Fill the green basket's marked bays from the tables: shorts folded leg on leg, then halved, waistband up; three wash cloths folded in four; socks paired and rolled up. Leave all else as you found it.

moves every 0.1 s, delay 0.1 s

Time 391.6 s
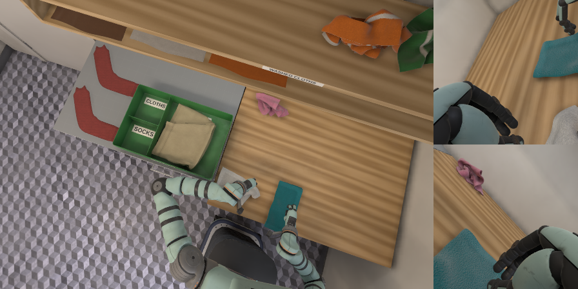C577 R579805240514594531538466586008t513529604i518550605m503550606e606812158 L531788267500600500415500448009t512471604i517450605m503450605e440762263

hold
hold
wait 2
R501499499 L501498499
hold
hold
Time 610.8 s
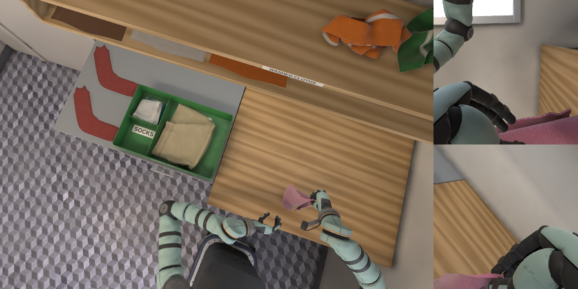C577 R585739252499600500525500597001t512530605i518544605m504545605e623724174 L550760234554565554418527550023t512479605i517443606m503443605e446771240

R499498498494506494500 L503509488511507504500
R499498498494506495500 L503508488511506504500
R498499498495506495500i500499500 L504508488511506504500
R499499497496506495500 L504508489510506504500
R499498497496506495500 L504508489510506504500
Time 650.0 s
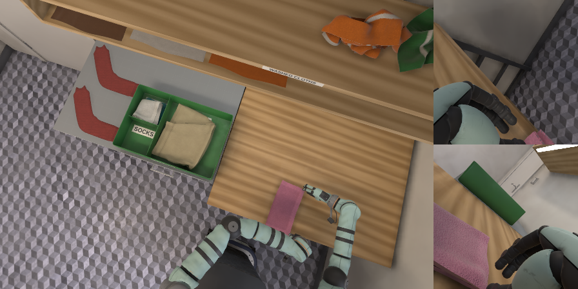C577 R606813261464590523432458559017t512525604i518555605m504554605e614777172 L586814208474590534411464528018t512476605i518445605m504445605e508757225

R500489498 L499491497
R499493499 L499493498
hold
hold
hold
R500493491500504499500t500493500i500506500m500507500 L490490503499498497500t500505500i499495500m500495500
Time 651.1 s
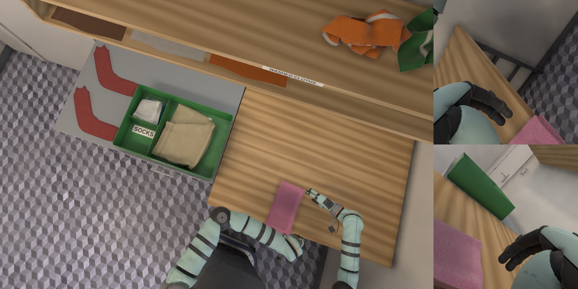C577 R607806254469591528440459569039t512514604i518565605m504566605e624780156 L578803211482594529406475523045t512489605i518431605m503431605e497753235

R491494479500512499500 L471486509496494491500
R489496478500513499500 L469490508496494491500
R485498477501514499500 L467492508496495492500
R481499476501514499500 L465493508496495492500e455512507
R478499475500514499500 L464494508497494491500
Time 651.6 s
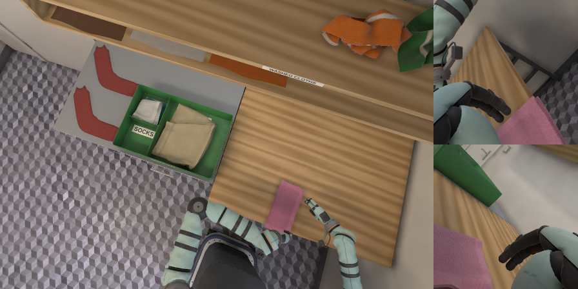C577 R604804243479592534456460581040t512513604i518566605m504566605e630780136 L564797215495598521401492515052t512493605i518428605m503428605e475755244

R476498475500515500500 L463495508497494491500
R476498476500516500500e484527481 L464495508496494492500
R475499476501516499500 L466496507496494492500
R475499476501516499500 L469498505496495492500
R475500476502515499500 L472499505497496492500
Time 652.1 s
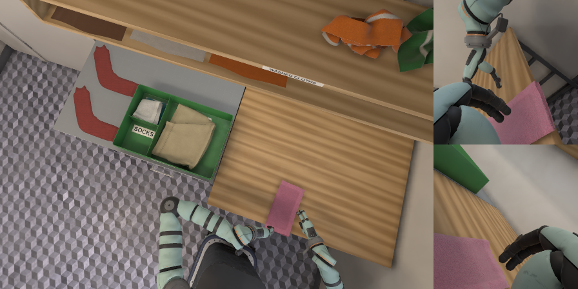C577 R592804230491591539481460589040t512513604i518566605m504566605e624791123 L545794220511598514401510504052t512493605i518428605m503428605e447760243

R473502475503515499500 L475500505497496493500
R470504474504515499500 L477501504497496495500
R470506475504514499500 L478502503498496495500
R471507478504514499500 L480503503498497495500
R476509484504514499500 L484504502498497495500
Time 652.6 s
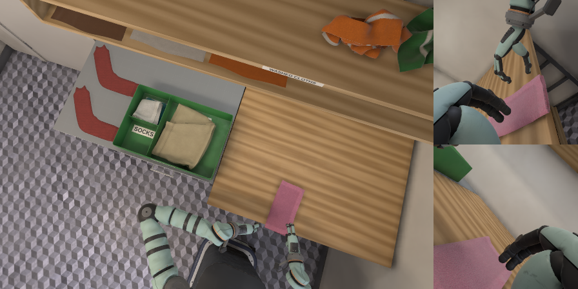C577 R576806215505589546509454588040t512513604i518566605m504566605e600810114 L529795223524597510403525494052t512493605i518428605m503428605e425763236

R482511490505513499500 L488504501498497495500
R488514496507510499500 L491504499498497495500
R493517500509507497500 L493504498498497495500
R497521501510506496500e494499487 L495505498498497495500
R498523502509504497500 L497504498498497495500
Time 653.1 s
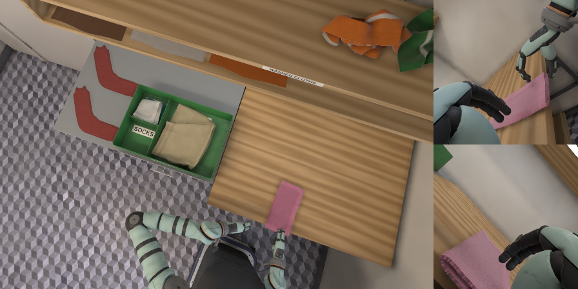C577 R567812211517583552526445579040t512513604i518566605m504566605e580815104 L523797223532594507406533488052t512493605i518428605m503428605e414765229

R499514501506502498500 L499502498
L500500499
R500499499
hold
hold
hold
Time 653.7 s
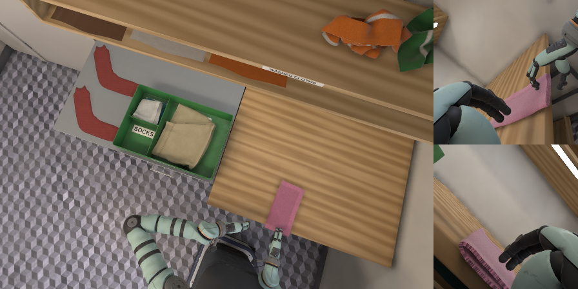C577 R566820212523577560528436571040t512513604i518566605m504566605e579815101 L522799223537593506409537484052t512493605i518428605m503428605e412768226

R501499499 L501499498
R502499499 L502499498
L501499499500499500500
hold
R500499499
hold
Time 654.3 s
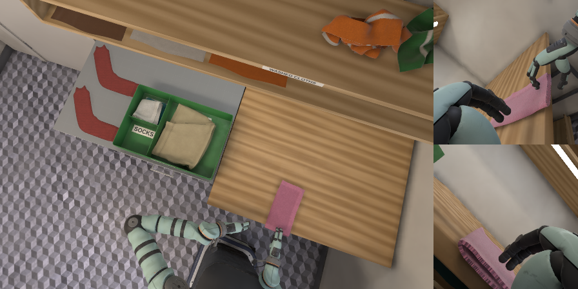C577 R567820212523576560527436571040t512513604i518566605m504566605e579815101 L522799223537593506409537483052t512493605i518428605m503428605e412769226

R500499500
R501500502
R502501503
R502501503
R501500503
R501500504
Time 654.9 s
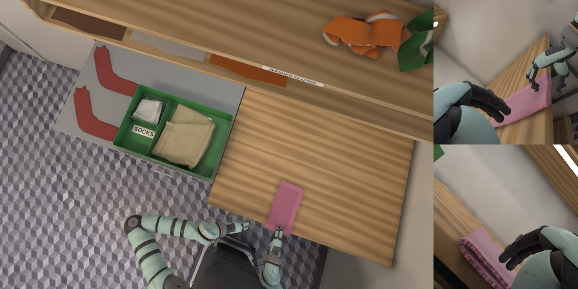C577 R567821213523576560527436571040t512513604i518566605m504566605e580815102 L523799223537593506409537483052t512493605i518428605m503428605e412769226

R502500505
R503499505
R503499505
R503498506
R503498505
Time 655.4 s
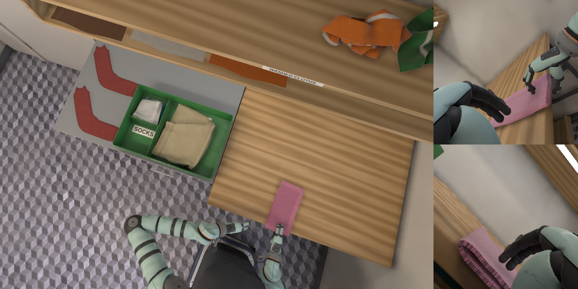C577 R568821216523577560527436571040t512513604i518566605m504566605e580816105 L522799223537593506409537483052t512493605i518428605m503428605e412769226

R502499504
R501498503
R501496501
R500495499
R500493499
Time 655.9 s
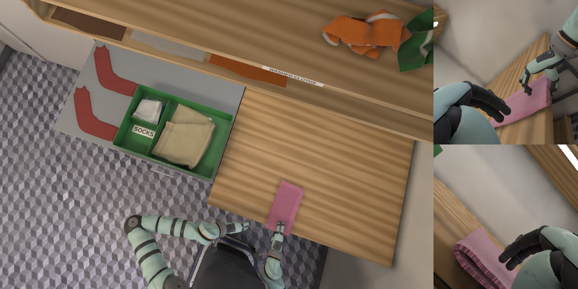C577 R569821219523577560528436571040t512513604i518566605m504566605e580816108 L522799223537593506409537483052t512493605i518428605m503428605e412769226

R500492499
R500493499
R500494499
R500494499
R500495499
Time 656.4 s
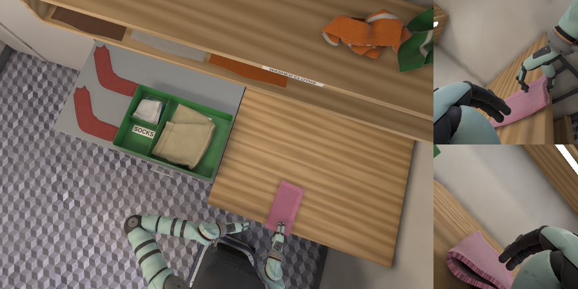C577 R569817219523577560527436571040t512513604i518566605m504566605e580816108 L522799223537593506409537483052t512493605i518428605m503428605e412769226

hold
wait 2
Rt500505500i500495500m500495500
hold
Rm500495500
Rt500504500i500496500m500495500
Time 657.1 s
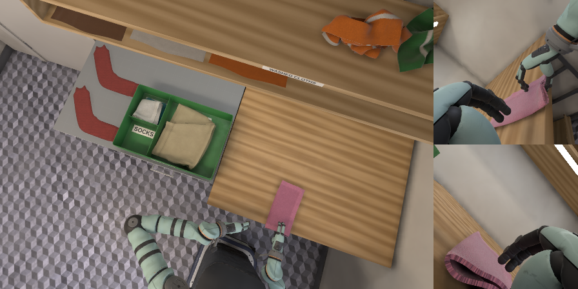C577 R569817219523577560528436571033t512516604i518562605m504563605e580816108 L522799223537593506409537483052t512493605i518428605m503428605e412769226

Ri500496500m500495500
Rt500503500i500496500m500495500
Rt500503500i500496500m500495500
Rt500503500i500496500m500495500
Rt500503500i500496500m500495500
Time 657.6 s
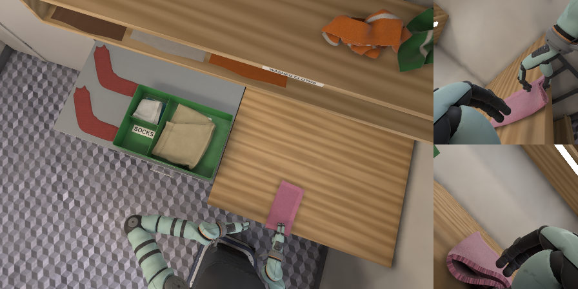C577 R569817219523577560527436571023t512520604i518556605m504555605e580816108 L522799223537593506409537483052t512493605i518428605m503428605e412769226

Rt500504500i500496500m500495500
Rt500504500i500496500m500495500
Rt500504500i500496500
Rt500504500i500496500
Rt500504500
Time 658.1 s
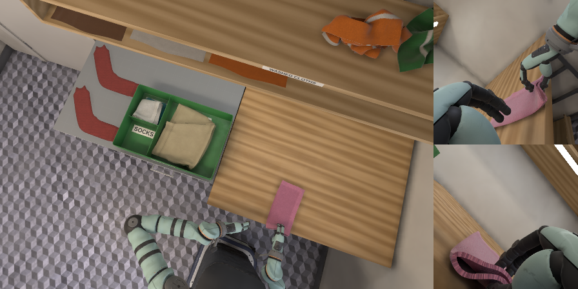C577 R569817219523577560527436571011t513525604i518550605m504548605e580816108 L522799223537593506409537483052t512493605i518428605m503428605e412769226

Rt500504500
Rt500504499i500497499m500498499
Rt502514495i499490496m500494497
Rt503523490i499485493m500490495
Rt502520491i499487494m500491496
Rt502518493i499489496m500492497
Rt501517493i498490496m501493497
Rt501516494
Rt501513496i498492497m500494498
Rt500511497i499494498m500495498
